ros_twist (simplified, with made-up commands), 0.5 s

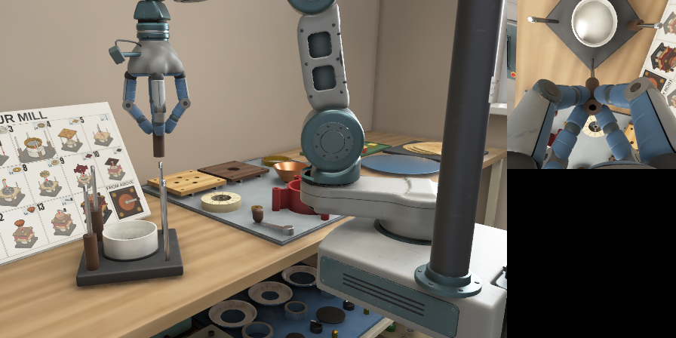R 473 276 250, 0 0 -100, 87 -50 0, 15, tips 0 -16 158, 18 0 157, 0 18 158, -17 0 157. Base. Camera -274 786 397, 67 -70 -26, -72 -69 0

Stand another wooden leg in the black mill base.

twist: {linear: {x: 0.002, y: -0.003, z: -0.016}, angular: {x: 0.00, y: 0.00, z: 0.00}}
gripper: {position: 0.000}
thumb: {thumb_x: 0.000, thumb_y: -0.004, thumb_z: 0.003}
index: {index_x: 0.000, index_y: 0.000, index_z: 0.000}
middle: {middle_x: -0.002, middle_y: -0.001, middle_z: 0.000}
ring: {ring_x: 0.000, ring_y: 0.000, ring_z: 0.000}
cmd_vel: {linear: {x: 0.000, y: 0.000}, angular: {z: 0.000}}
